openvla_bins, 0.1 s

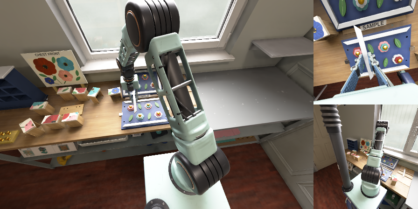R -155 -39 790, 0 59 81, 98 -15 10, 17. Base. Head -8 54. Camera 740, 0 -59 -81

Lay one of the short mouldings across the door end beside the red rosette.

113 139 125 128 129 130 17 128 128 128 128 128
